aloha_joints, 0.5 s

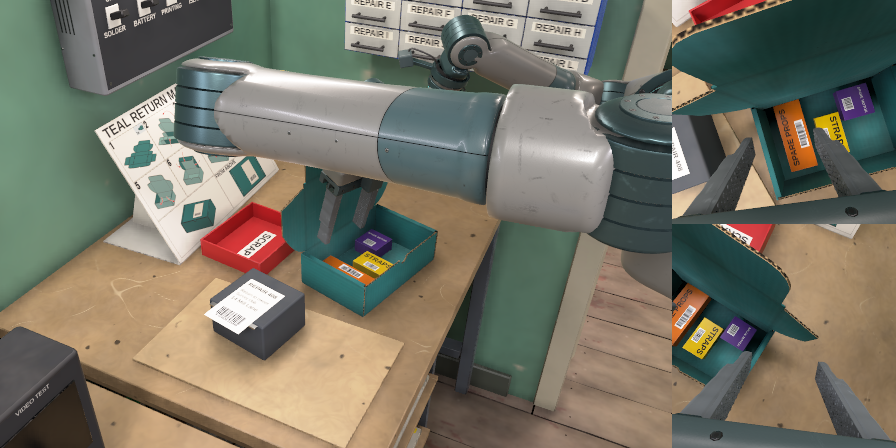R joints 51 24 -50 108 43 -105 24, 650 -116 197, 33 5 -94, 53 -84 14, 80. L joints 87 26 -109 106 66 -72 88, 608 98 137, 24 4 -97, 1 -100 -3, 74. Torso joints 840. Base. Camera -111 738 794, 63 -54 -56, -65 -76 2
[1.515, 0.454, -1.899, 1.858, 1.157, -1.263, 1.528, 0.58, 0.899, 0.417, -0.877, 1.881, 0.745, -1.837, 0.413, 0.62, 0.840, 0.000, 0.000, 0.000]

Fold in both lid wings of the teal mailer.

[1.684, 0.539, -1.910, 1.852, 1.259, -1.249, 0.994, 0.62, 1.076, 0.348, -1.006, 1.672, 0.849, -1.760, 0.317, 0.62, 0.840, 0.000, 0.000, 0.000]
